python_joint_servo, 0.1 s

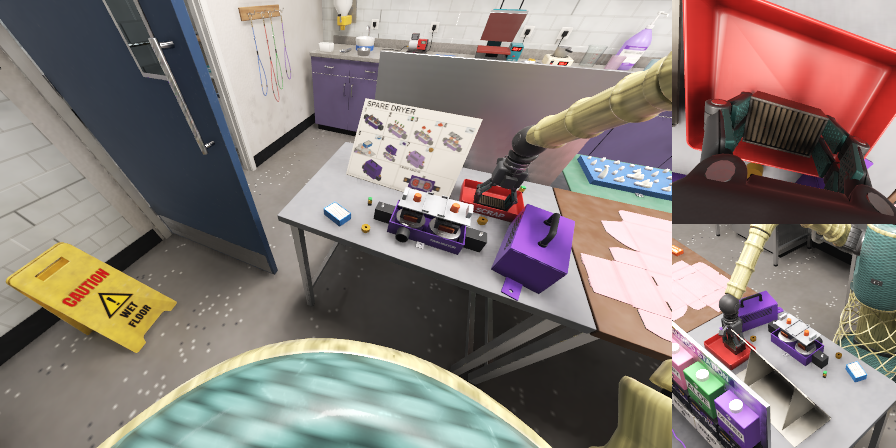R joints 131 21 2 84 -21 -49 14, 837 -424 829, -1 0 -100, -25 -97 0, 83. Torso joints 514. Base. Camera 129 14 1363, 68 13 -73, 18 -98 0
arm.servo_j([2.293, 0.374, 0.042, 1.459, -0.370, -0.847, 0.252])
arm.gripper.move(0.083)
torso.move(0.514)
base.move(0.000, 0.000, 0.000)

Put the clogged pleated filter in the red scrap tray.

arm.servo_j([2.292, 0.376, 0.041, 1.460, -0.371, -0.845, 0.251])
arm.gripper.move(0.093)
